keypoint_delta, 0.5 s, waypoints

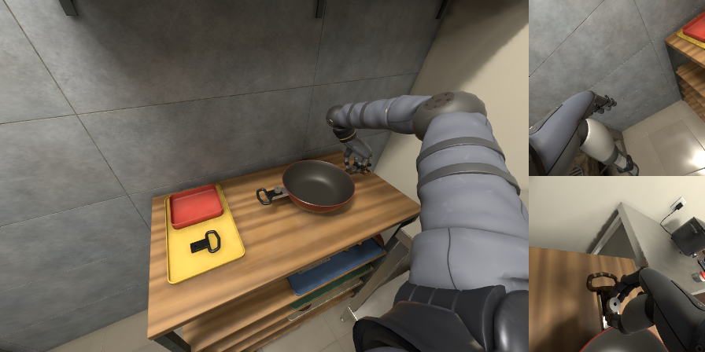R 344 434 591, 0 100 0, 96 0 -27, 23, tips 15 28 125, 23 66 125, 6 65 126, -10 40 66, -21 39 59. L -535 272 -20, 0 100 0, 45 0 -89, 96, tips 15 12 123, 21 -106 124, 4 -106 125, -13 -107 122, -28 -104 102. Base. Head -27 39. Camera 529, 0 63 78, 100 0 0

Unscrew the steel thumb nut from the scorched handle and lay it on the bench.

R501499501521501493481500505t501518495i499490497m500491496r500500496l501500497 L500500500 B500500500
